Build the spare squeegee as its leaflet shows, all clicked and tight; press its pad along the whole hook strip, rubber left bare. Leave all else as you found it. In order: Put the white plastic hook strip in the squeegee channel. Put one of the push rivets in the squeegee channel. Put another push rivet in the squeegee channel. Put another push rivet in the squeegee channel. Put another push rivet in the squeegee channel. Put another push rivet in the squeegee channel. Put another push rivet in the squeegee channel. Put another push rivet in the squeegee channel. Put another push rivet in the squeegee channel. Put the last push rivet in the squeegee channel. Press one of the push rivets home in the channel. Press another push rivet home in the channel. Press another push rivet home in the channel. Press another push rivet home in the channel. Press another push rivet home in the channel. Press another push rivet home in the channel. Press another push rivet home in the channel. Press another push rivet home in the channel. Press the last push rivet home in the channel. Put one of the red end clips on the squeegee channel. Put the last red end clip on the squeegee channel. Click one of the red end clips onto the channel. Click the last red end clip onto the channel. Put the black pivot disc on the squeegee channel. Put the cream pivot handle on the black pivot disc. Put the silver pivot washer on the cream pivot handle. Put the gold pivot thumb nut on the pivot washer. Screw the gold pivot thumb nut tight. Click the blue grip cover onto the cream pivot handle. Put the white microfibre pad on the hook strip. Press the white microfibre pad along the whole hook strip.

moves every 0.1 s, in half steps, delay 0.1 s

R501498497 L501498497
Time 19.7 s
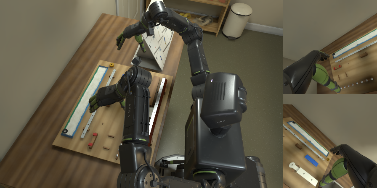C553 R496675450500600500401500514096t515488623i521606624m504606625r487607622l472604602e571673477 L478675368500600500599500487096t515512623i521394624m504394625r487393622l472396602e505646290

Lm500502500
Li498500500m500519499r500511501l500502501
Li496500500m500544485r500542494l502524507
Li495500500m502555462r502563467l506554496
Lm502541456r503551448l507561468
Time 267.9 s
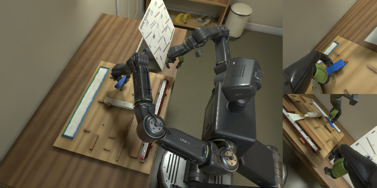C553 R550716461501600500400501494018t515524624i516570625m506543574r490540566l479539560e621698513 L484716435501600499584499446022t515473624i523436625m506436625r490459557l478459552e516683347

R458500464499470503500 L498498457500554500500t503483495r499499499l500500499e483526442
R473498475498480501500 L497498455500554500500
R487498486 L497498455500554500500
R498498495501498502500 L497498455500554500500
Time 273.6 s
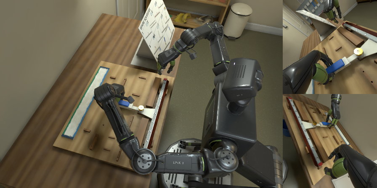C553 R540716452500600499404500471018t515524624i516570625m506543574r490540566l479539560e612694512 L482722407499600501472501404020t514472624i523437625m506436624r490457556l478459551e509703327

L499494498
hold
hold
Rt500499500i500502501m500500501
Rt500491502i501511503m500501510
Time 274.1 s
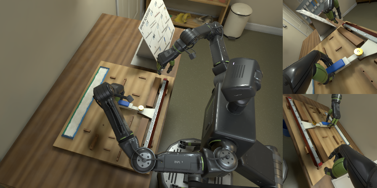C553 R539716452501600499404500471018t515524624i516570625m506543574r490540566l479539560e612693512 L481721407500600501472501404021t515472624i523437625m507436624r490457556l478459551e509703328

Rt500479502i503521502m499514535
Rt500471500i505525500m498537547
Rt500473497i506521498m500557538
Ri505515497m501543516
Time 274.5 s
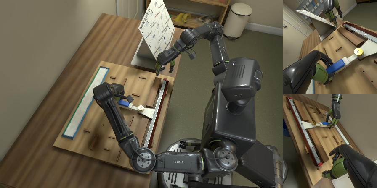C553 R539716452501600499404500471067t515499626i519595627m505566618r490540566l479539560e612693512 L481721407500600501472501404021t515472624i523437625m507436624r490457556l478459551e509703328

Rm502526502
Rm501512499
hold
R492496497500504500500t500511501i500486501m500489500 Lt502481495i499510497m499508497
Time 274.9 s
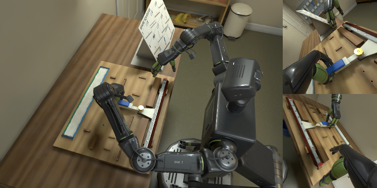C553 R539716452501600499404500471096t515488623i523605624m506603626r490540566l479539560e612693512 L481721407500600501472501404021t515472624i523437625m507436624r490457556l478459551e509702327

R475496498500510500500m500488500 Lt500501500i500501500m500501500
R451496498500518500500t500514501i500488500m500489500 Lt500502500i500498500m500498500
R425494499500526500500t500512500i501490500m500489500 Lt500503500i500496500m500496500
R407494498500534500500t500512500i501488500m500488500 L500488496t500503500i500494500m500494500r500501502l500501501
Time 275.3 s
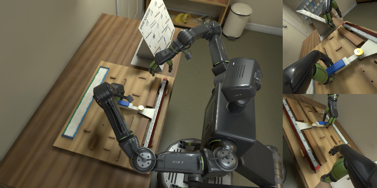C553 R534716452501600499403500478078t515500624i523591625m506594626r490540566l479539560e607691511 L481721407500600501472501404024t515475624i524435626m506435625r490457556l478459551e509702328

R398494497501538502500t500512500i500488500m500488500e421460465 L498472495t500503500r500500504l501502505e502478505
R395492496501540502500t500511500i500489500m500488500 L487468486500488500500t500501500r500501504l500501504
R395490496501540502500t500510500i500495500m500488500 L467476475500468500500r500501503l501502504
R396494498503538501500t500508500i500495500m500494500 L448486462500454500500r500503504l501501504
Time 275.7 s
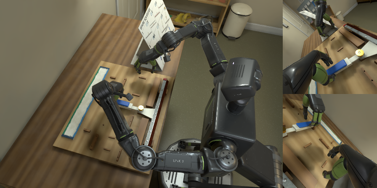C553 R512715453501600499400501504048t515515625i524577626m506579626r490540566l479539560e590684504 L480717406500600501475501403033t515478624i524430626m506429625r490457560l478460554e509699327

R401498503503536501500t500502500i500496500m500496500 L438492455500446500500r500502504l501500504
R414502508501532502500t500499500i500499500 L435494452499442498500
R429506512501524502500t500504499i500497499m500496499r500500499l500500499 L436492454497442499500r500500502l500500502
R438510517502518504500t500501500i500499500m500499500r500501500l501500500 L436492454498444501500r500500502e507482477
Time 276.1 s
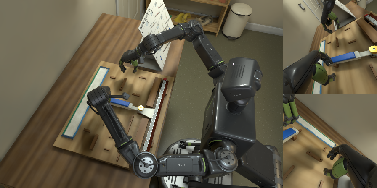C553 R489715454501600499405502532037t515520625i524572626m506571626r490540566l479539560e572680491 L465715396501600500519500402033t515477624i524430626m506429625r490460564l479461559e511697319

R440512518502516504500t500506499i500496499m500498499r500500499l500500499 L438498455498444501500
R441514520501514502500t500500501i500500501m500501500r500500501l501500500 L439502457498446501500
R441514520500514500500t500500501i500501500 L443508460501450502500
R444516521501514502500t500498500 L445512461501454502500
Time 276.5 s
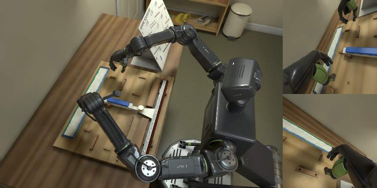C553 R477718457501600500409501542030t515524624i524569625m506569625r490540566l479539559e565681486 L453715388501600499553498415033t515477624i524430626m506429625r490460566l478461560e511695317

R444516521501516502500 L451514463498456501500
R444516523501516502500m500501500 L451516465498456501500
R444516521501514502500 L451520465501456502500
R449514518501512502500 L451522465501456502500
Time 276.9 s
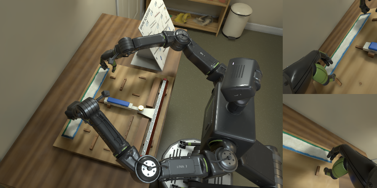C553 R465722462501600500414501552033t515523624i524571625m506570625r490540566l479539559e557684478 L441718379501600499578498438033t515477624i524430626m506429625r490460566l478461560e512695316

R460510514501512502500 L451520465498456501500e498494521
R476504511 L458518470498462501500
R492502506 L470510478501472502500
L484506488500484500500
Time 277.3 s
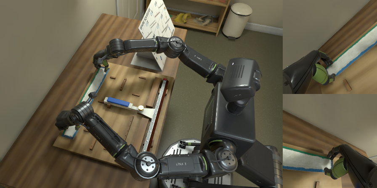C553 R455725465501600500419500558034t515522624i524571625m506571625r490540566l479539559e550687469 L430723372501600499594499465033t515477624i524430626m506429625r490460566l478461560e511694319

hold
L502498499498498501500
hold
hold
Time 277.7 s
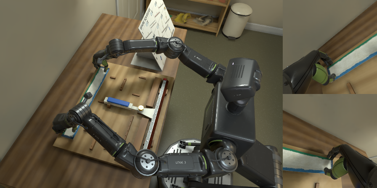C553 R455725465500600500419500558034t515522624i524571625m506571625r490540566l479539559e550688469 L428724370501600499596498473033t515477624i524430626m506429625r490460566l478461560e511695320

hold
hold
R503496503
L503496503
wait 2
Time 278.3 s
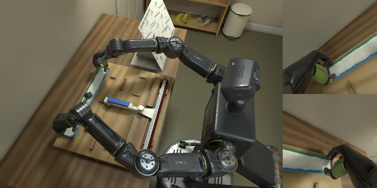C553 R455725466500600500419500558034t515522624i524571625m506571625r490540566l479539559e550688469 L428724370501600499596499473033t515477624i524430626m506429625r490460566l478461560e511694320

hold
R503508501498494501500 L503506501500508500500
R503516503498486501500 L503516503500514500500
R503518503500488500500 L503520501500512500500
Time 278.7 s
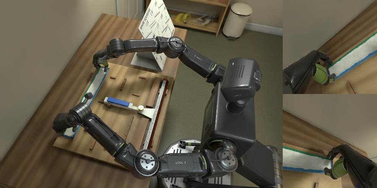C553 R455726466500600500417500556034t515522624i524571625m506571625r490540566l479539559e550688470 L428725370501600499595499469033t515477624i524430626m506429625r490460566l478461560e511695320

R503516501500492500500 L503516501500508500500
R504516498 L504514498
R504514498 L504514500
R502512499
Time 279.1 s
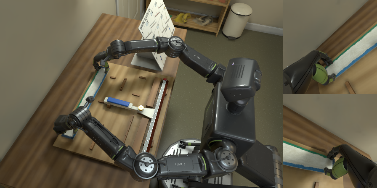C553 R455729466499600500414500551034t515523624i524571625m506571625r490540566l479539559e551690473 L428729371501600499593499464033t515477624i524429626m506429625r490460566l478461560e510697319

Rt500502500i500499500m500499500r500500499 L503510501m500500501
Rt500508499i499496499m500496499r500500497l500500498
Rt501513498i499494499m500494499 Lt501501501
Rt501516496i499492498m500492498r500500497l500500497 Lt501496501i500505500m500505500
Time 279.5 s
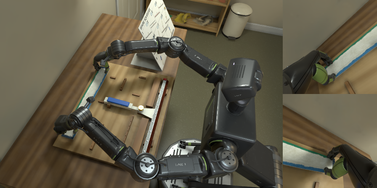C553 R455729466499600500414500551032t515524624i523570625m506571625r490540565l479539558e551690472 L428729371500600499593500464033t515477624i524429625m506429625r490460566l478461560e510698319

R501512502t502519495i499492499m500492498r500500497
Rt502518495i500494499m500493498r500500497l501500498 Lt500494500i500506500m500506500
Rt502514496i500495499r500500497l501501498 L503512501499500498500t500492499i500507499m500506499
Rt501507498i500495499m500495499r500500497l500501498 L502512499t500496499i500507499m500506499
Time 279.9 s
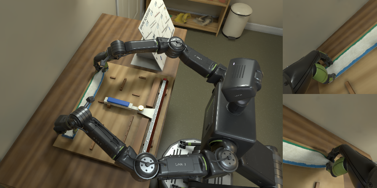C553 R455729466499600500414500551007t516541620i523563624m506562623r490540561l479539556e551690472 L428729371500600499593499464029t515476625i524431626m507432626r490460566l478461560e510698319

Rt500504499i500495499l500500498 Li500507499m500506499
Rt500504499m500496499r500501497l500500498 Li500506500m500505500
Rt500505499i499494499m500496499l500501498 Lt501497499i500506500m500505500
Ri499494499m500496499 Li499507500m500505500
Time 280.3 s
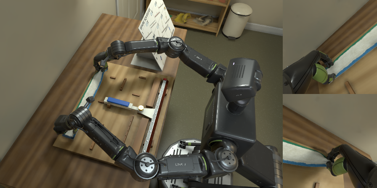C553 R455730466499600500414499551003t517543620i523562623m506560622r490540558l479540553e551690473 L428729371500600499593499464024t514476625i524437626m507437626r490460566l478461560e510698319

Rt500506499i499493499m499495499r499501499l500501499 Li499501499m499506499
Rt500506498l500501499 Lt500498500m499506499
Rt500507498i499492498m499494499r500501499 Lt500499500m500506499
Rr500502499 Lt500496500i500504500m500503499
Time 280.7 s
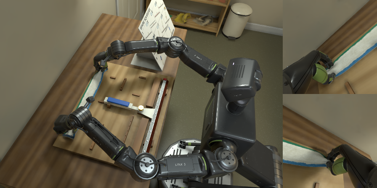C553 R455729466499600500414499551002t517543621i523561624m506559623r490541557l478542551e551690473 L428729371500600500593500464020t515475624i524438625m506441626r490460566l478461560e510698319

Rt500508497i499492498m500494498 Lt501488497i499508498m500506497r500499498l501499498
Ri499491498m500494498 Lt502481495i499511497m499510496r500500497l501500497
Lt502479494i498513496m499510496r500500497l501500497
R505508498m500494498 L504508498r500500497l501500497
R505502498t500509497m500493498 L506502499i498510497m499507497r500500497
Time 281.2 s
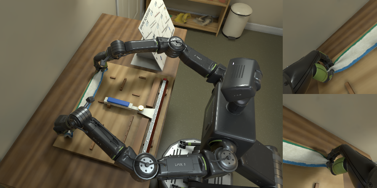C553 R455729466499600500414499551001t517543621i523560625m506558624r490543556l478542551e551690473 L428729371500600500593500464002t516462622i523443625m506447624r490460563l479461557e510698319

R505494496i499491497 L507492501t501489496r500500497l500500498
R506480495t500510496 L506478499i499509497m500508497r500500497l500500498
R506464495t500511496i499491497m500493497 L506464499t501488496i499509497m500508497l500500498
R507460497 L506460499m500509497r500499497l500499498
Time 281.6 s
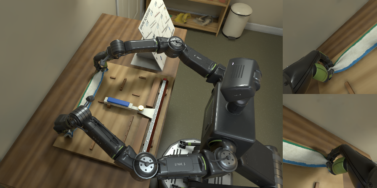C553 R455728466500600500414500551000t517543622i524559625m506557624r490543556l478542551e551689472 L428727371501600499593499464000t516462622i523445625m506447624r490460560l479461554e511697319

R506466499 L506466499t501487495i498509497m499509496l500499498
R505480502i498491497m499493497 L504480500t501486495i498509497
R503492501t500512495 Lt501485495i498509497m499509496r500499499l500499499
hold
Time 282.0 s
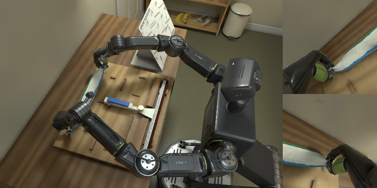C553 R456721465500600500414500551000t517543622i524558625m506557624r490543556l478542551e551686471 L429721371501600499593499464000t516463623i524447625m505449625r490459557l478460552e511694321

Li498509497r500499499l500499499
Rm500492497 Lt501484494i497510496m500509495r499499499
Lr499498499
R504496500 L504494498
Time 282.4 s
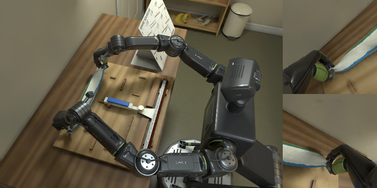C553 R456721465500600500414500551000t517542622i523558625m506556625r490543556l478542551e551686470 L429721371501600499593499464000t516463623i523447625m505449625r490458556l478458551e511694321

R508482499 L508480499
R516464497i498491497 L516464497
R530440493 L530442493
R543428489 L543428487e514462478
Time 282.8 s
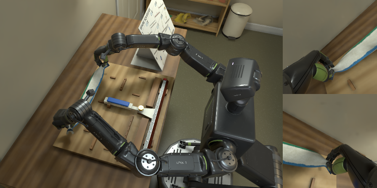C553 R459714465500600500414500551000t517542622i523558625m507556625r490543556l478542551e553683471 L432714370501600499593499465000t516463623i523447625m505449625r490457556l478458551e512691319

R566434481t501513495i499490497e538456527 L566432481
R584452478e552460543 L585452475
R596474475 L597474472
R601490470t500514494m499492496 L600490473
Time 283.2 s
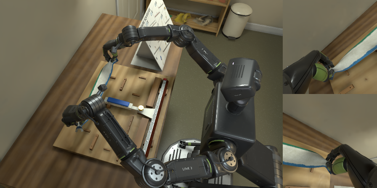C553 R473704461499600500414499551000t517542622i524557625m507556625r490543556l478542551e561676477 L446704366500600499594499465000t516463623i523447625m505449625r490457556l478458551e516686309

R603498471 L601496472
R603498471 L603498471e533504431
R603498471 L603498471e535502436
R603498471 L603498471e534504443
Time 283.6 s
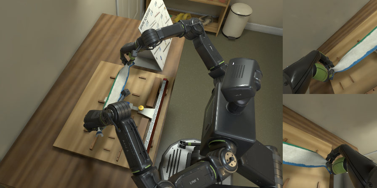C553 R494703454499600500414499551000t517542622i524557625m506556625r490543556l478542551e574673488 L468703360500600499594500465000t516463623i523447625m505449625r490457556l478458551e522687293

R601498472 L603498471e535506447
R601498472 L601496472
R599500471 L600500473
R595502473 L594502475
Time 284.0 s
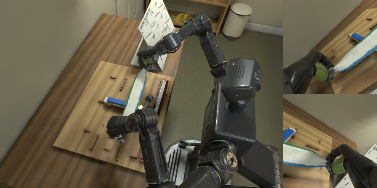C553 R516703448499600500414499551000t517542622i524557625m506556625r490543556l478542551e584671494 L489703354500600499594500465000t516463623i523447625m505449625r490457556l478458551e530688281

R582514477e534492511 L582514478
R566526481 L566524481
R546532486 L545530489
R529532491 L527534492
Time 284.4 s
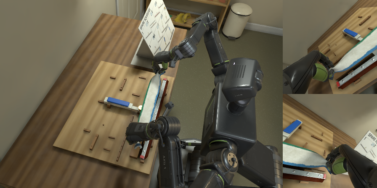C553 R532707443499600500414499551000t517542622i524557625m506556625r490543556l478542551e591670497 L505707349500600499594500465000t516463623i523447625m505449625r490457556l478458551e536691273

R514534496 L512534497
R504534500 L504532500
R501530502 L501530502
R501524502 L501524502500502500500
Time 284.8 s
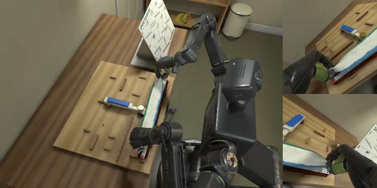C553 R535715443500600499414500551000t517542622i524557625m506556625r490543556l478542551e591673499 L508715349501600499594499465000t516463623i523447625m505449625r490457556l478458551e539695270

R500514500 L503514501
R500504500 L502504499
hold
hold
hold
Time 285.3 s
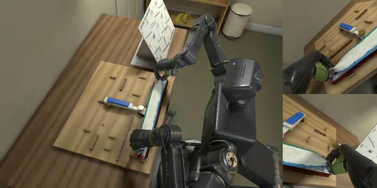C553 R535717443500600499414500551000t517542622i524557625m506556625r490543556l478542551e591673499 L508717349501600499593499464000t516463623i523447625m505449625r490457556l478458551e539696269

hold
L498498501
R498500501
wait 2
R501498502
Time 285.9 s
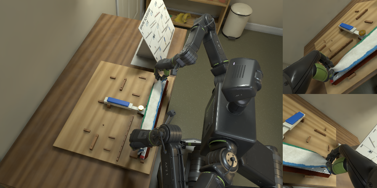C553 R535717443500600499414500551000t517542622i524557625m506556625r490543556l478542551e590673499 L508717349501600499593499464000t516463623i523447625m505449625r490457556l478458551e539696269

hold
R501496502 L498496501
R501494502 L496494502
hold
R502500499 L501500502
R502504499 L501502502
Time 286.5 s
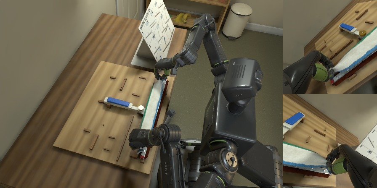C553 R535717443500600499414500551000t517542622i524557625m506556625r490543556l478542551e591673499 L507717349501600499593499464000t516463623i523447625m505449625r490457556l478458551e539696270

L500502500
hold
hold
hold
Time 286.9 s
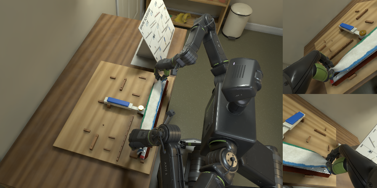C553 R535717443500600499414500551000t517542622i524557625m506556625r490543556l478542551e590674499 L507717349501600499593499464000t516463623i523447625m505449625r490457556l478458551e539696269

hold
Rt500511496i498493497m499494497r500500501 Lt501487495i499507497m500506496r500500501l500500501
Rt499497500i499503499m500505499r500498503l500500502 Lt500500499i501495500m501494500r500501502l501501503
Rt498481502i500515500m500516500r500499505l501497505 Lt499514501i500485500m501480500r500502505l501502507
Rt499475502i500518500m500519501r500498505l501498504 Lt499520501i500482500m501481500r500502508l501502505
Rt499478501m500515501l500499503 Lt499519502i500481500m501480501
Rt500490500r500500502l500500502 Lt500510501i500489500m500490501r500501505l500500502
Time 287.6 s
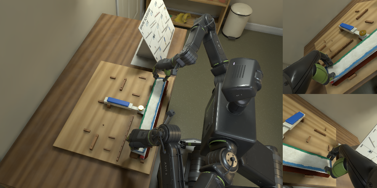C553 R535717443500600499414500551039t515520624i523575625m506574625r490541562l479540556e590674499 L507717349501600499593499464036t515480624i524429625m506428625r490459564l479461557e539696269

Rr500500502 Lt500503500r500500502
Rr500500502l500500502 Li500499500l500500502
Rr500500502
Rr500500502l500500502 Ll501500501
R501494502 L501494502
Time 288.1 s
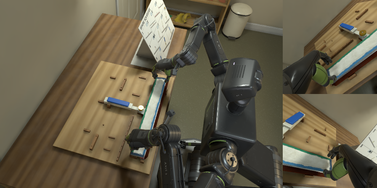C553 R535717443500600499414500551045t515517624i523576625m506577625r490541564l478540558e590674499 L507717349501600499593499464044t515483624i524424625m506423626r490459566l478461559e539696269

R501488502r500499501 L501488502
R500484500 L501482502
R500482500 L500482500
R502486499 L500488500
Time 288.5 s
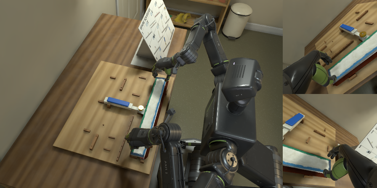C553 R535715443500600499414500551045t515517624i523576625m506577625r490540566l478540559e591673499 L507714349501600499593499464044t515483624i524424625m506423626r490459566l479461559e538695270

L503494501e504494498
R501498502 Le504494498
hold
hold
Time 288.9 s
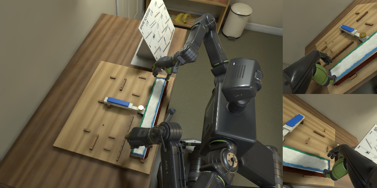C553 R535714443500600499414500551045t515517624i523576625m506577625r490540566l478540559e591672498 L507714349501600499593499464044t515483624i524424625m506423626r490459566l479461559e539694270

R506504499498494496500t500505500i500495500m500495500 L505504498498500496500t500495500i500505500m500506499
R513508499498488495500 L512508492497500493500
R522512499496478491500i500495500m500495500 L521512488495500489500i500505500m500505500
R530516500495470485500t500504500i500496500m500495500 L527516488496500486500t500497500i500504500m500504500
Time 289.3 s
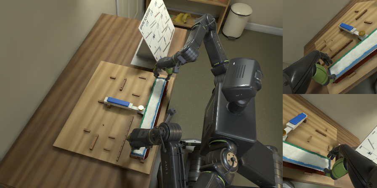C553 R537716442504600498410505543035t515521624i523572625m506572625r490540566l478540559e593675501 L510716347506600497593494464034t515478624i524429625m506429625r490459566l479461559e539694270

R532518499494466483500i500497500e527524521 L529516487495500485500t500497500
R528518499493468485500t500500501i501500500m501500500 L527516486493500485500t500500501i500499500m501500500
R522512499495476489500t500504499i500497499m500498499 L519512489495500489500t500496499i500502499m500502499
R515508500497486493500t500502500i500499500m500499500 L513508494497500493500t500498500i500501500m500501500
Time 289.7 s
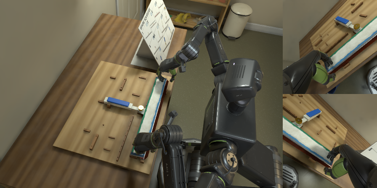C553 R543719442515599496404515524031t515523625i524569625m506569625r490540566l478540559e597679504 L515719345515599494592484464031t515477625i524430625m507431625r490459566l479461559e540696269

R506512499498494496500t500507499i499497500m500496500 L507510497t500493499i500504500m500503500
R503516501t501511497i499495499m500494498r500500497l501500498 L504516498499500498500t501488497i499506499m500506498r500500497l500500497
R500514500t500499500i500501500m500501500r500500501l501499500 L500514500t500501500i500499500m500499500r500501500l500500501
R500510500500500500500r500500501 L498510501l500500501
